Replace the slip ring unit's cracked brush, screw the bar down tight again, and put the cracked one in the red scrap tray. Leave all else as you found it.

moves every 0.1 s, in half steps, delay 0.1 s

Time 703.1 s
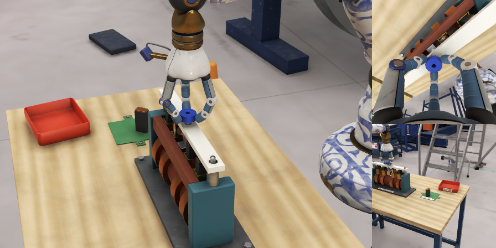C530 R500652526500600500581500559032t500476646i520512646m479512646e578588548

R500494500500392500500t500509496i488493494
R500494500500386500500t500511495i486492493m515491492
R502496501502386501500t500512495i484491492m517490491
R502496501502386501500t500513494i483490491
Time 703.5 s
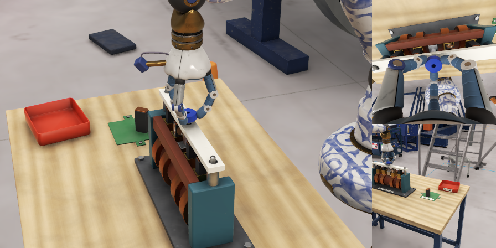C530 R500652526500600500525500597031t500476645i520512645m480512646e577587551

R502496501501386498500
R500496500501386498500m517490491
R502496501500386500500
R502496501500386500500
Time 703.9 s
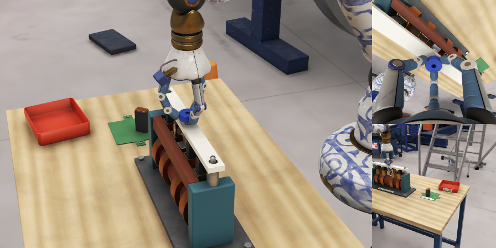C530 R500652526500600500445500584030t500476645i520511645m480512646e576587554

R502496501500386500500
R502496501501384498500
R501496503501384498500
R499496502500386500500
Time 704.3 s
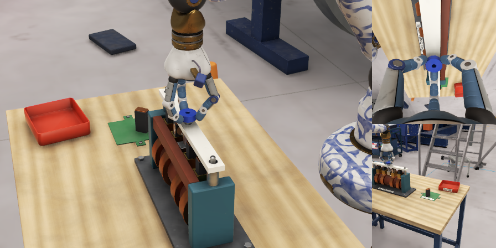C530 R500652526500600500401500515030t500476645i520511645m480512645e575586557

R500500500500386500500
R502498501502386501500
R500498500503386499500
R499496502503386499500
